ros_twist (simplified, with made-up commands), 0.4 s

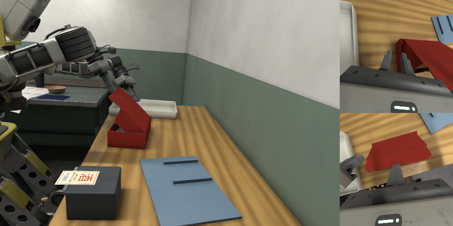R 405 -2 204, 48 -9 -87, -20 -98 -1, 0. L 512 139 130, 52 -39 -76, -42 -89 18, 25. Base. Camera 457 -990 411, 19 94 -29, 98 -17 7

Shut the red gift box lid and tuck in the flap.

right_twist: {linear: {x: -0.021, y: 0.005, z: -0.029}, angular: {x: 0.00, y: 0.00, z: 0.00}}
right_gripper: {position: 0.000}
left_twist: {linear: {x: 0.103, y: -0.151, z: 0.027}, angular: {x: -0.19, y: 0.44, z: -0.52}}
left_gripper: {position: 0.052}
cmd_vel: {linear: {x: 0.000, y: 0.000}, angular: {z: 0.000}}
